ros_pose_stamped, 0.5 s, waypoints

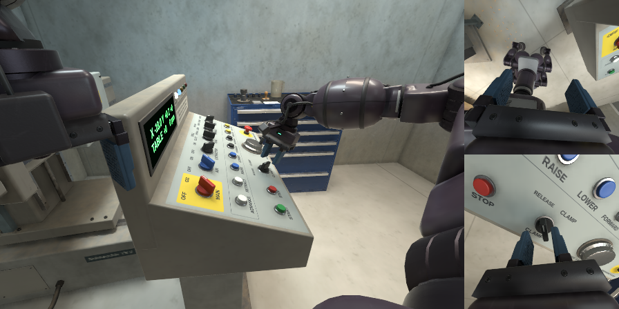R 516 -585 976, 23 25 -94, 97 -2 24, 34. L 453 -77 1160, 0 0 -100, 0 -100 0, 94. Camera 248 -70 1273, 57 -68 -45, -77 -64 0
right_pose: {position: {x: 0.5161, y: -0.5853, z: 0.9765}, orientation: {x: -0.693, y: -0.700, z: -0.173, w: 0.004}}
right_gripper: {position: 0.0339}
left_pose: {position: {x: 0.4527, y: -0.0767, z: 1.1604}, orientation: {x: 1.000, y: 0.000, z: 0.000, w: 0.000}}
left_gripper: {position: 0.0940}

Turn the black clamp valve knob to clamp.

right_pose: {position: {x: 0.5286, y: -0.5828, z: 0.9499}, orientation: {x: -0.693, y: -0.700, z: -0.173, w: 0.004}}
right_gripper: {position: 0.0069}
left_pose: {position: {x: 0.4527, y: -0.0769, z: 1.1603}, orientation: {x: 1.000, y: 0.000, z: 0.000, w: 0.000}}
